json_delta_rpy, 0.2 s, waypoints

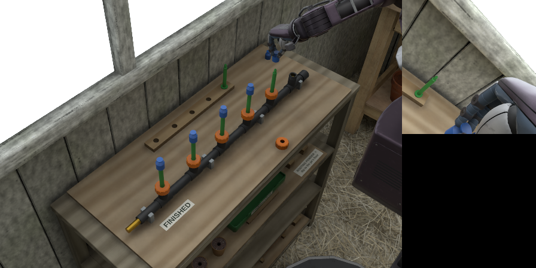R 507 -147 1106, 9 -9 -99, 98 -15 10, 6, tips 12 29 104, 21 46 105, 5 50 105, -8 34 48, -18 34 43. Base. Camera -67 816 1960, 45 -50 -74, -74 -67 1

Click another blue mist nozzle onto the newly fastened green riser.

{"arm": {"position": {"x": -16.9, "y": 20.2, "z": 6.9}, "rotation": {"roll": -0.3, "pitch": -0.3, "yaw": 0.0}, "grip": 0.00, "thumb": {"thumb_x": 2.0, "thumb_y": 8.0, "thumb_z": -2.0}, "index": {"index_x": -2.0, "index_y": -6.0, "index_z": -2.0}, "middle": {"middle_x": 0.0, "middle_y": -4.0, "middle_z": -2.0}, "ring": {"ring_x": -0.1, "ring_y": 0.1, "ring_z": -0.3}, "little": {"little_x": 0.0, "little_y": 1.0, "little_z": -1.0}}, "base": {"forward": -0.1, "left": 0.1, "turn_left": 0.0}}
